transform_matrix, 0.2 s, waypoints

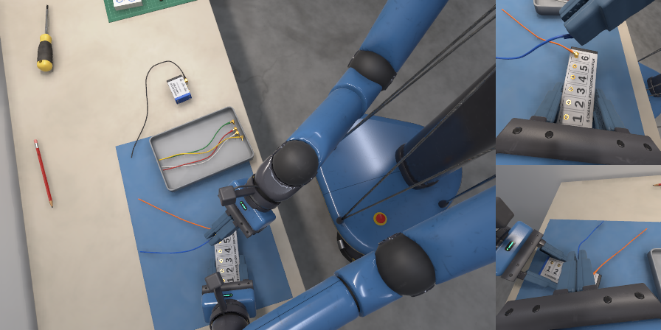R 630 118 98, 75 26 -61, 31 -95 -2, 5. L 626 174 22, -13 -69 -72, -98 18 0, 50. Camera 588 222 840, -8 -29 -96, -96 29 -1
right matrix: 0.585 0.307 0.751 0.630 0.169 -0.951 0.258 0.118 0.794 -0.024 -0.608 0.098; gripper: 0.005
left matrix: -0.131 -0.983 -0.128 0.626 -0.705 0.183 -0.685 0.174 0.697 0.001 -0.717 0.022; gripper: 0.050

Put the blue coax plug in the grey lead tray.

right matrix: 0.598 0.264 0.757 0.626 0.106 -0.962 0.251 0.104 0.795 -0.070 -0.603 0.148; gripper: 0.000
left matrix: -0.132 -0.983 -0.129 0.624 -0.708 0.185 -0.682 0.175 0.694 0.002 -0.720 0.018; gripper: 0.040
